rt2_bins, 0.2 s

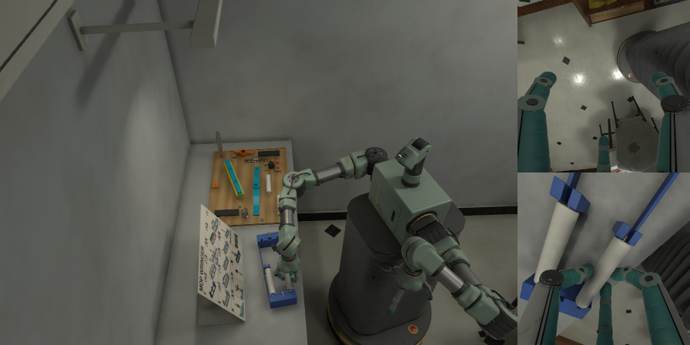R 530 19 53, 1 2 -100, -99 15 0, 24, tips 0 -25 146, 13 11 144, -13 11 144. L 253 360 329, 0 0 -100, 0 -100 0, 142, tips 0 82 147, 71 -41 147, -71 -41 147. Base. Camera 858 898 1624, -18 -68 -71, -95 31 -6

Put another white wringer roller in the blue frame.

0 128 128 123 128 128 128 239 128 128 128 128 128 128 128 128 128 128 128 128 128 128 128 0 128 128 128 128 128 128 128 128 128 128 128 128
